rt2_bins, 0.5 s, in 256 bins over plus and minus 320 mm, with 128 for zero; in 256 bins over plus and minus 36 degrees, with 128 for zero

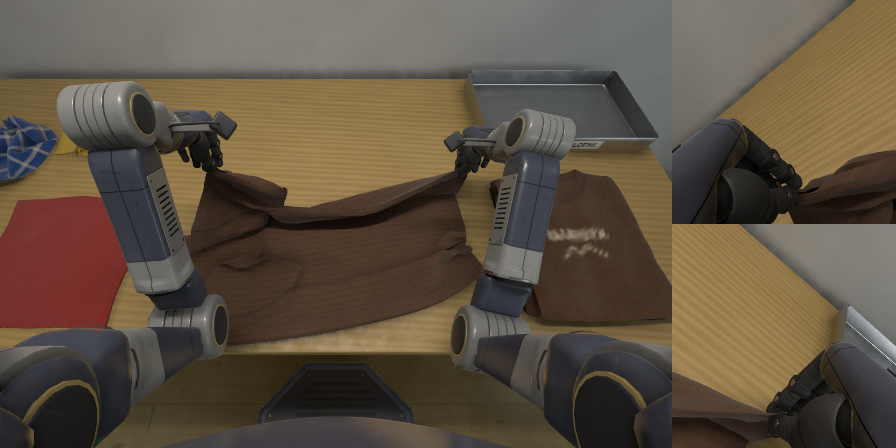R 548 -268 899, 0 0 -100, 100 0 0, 0, tips 15 41 125, 22 52 126, 3 49 125, -13 47 122, -27 49 110. L 479 218 997, -1 0 -100, -100 1 1, 0, tips 15 -45 124, 23 -55 127, 5 -40 122, -12 -47 121, -28 -49 110. Base. Head 0 60. Camera 100 0 1449, 50 0 -87, 0 -100 0

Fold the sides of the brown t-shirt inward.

0 138 128 129 128 128 128 255 128 128 128 128 128 128 128 128 128 128 128 128 128 128 128 156 132 130 128 128 128 255 128 128 128 128 128 128 128 128 128 128 128 128 128 128 128 128 128 128 128 128
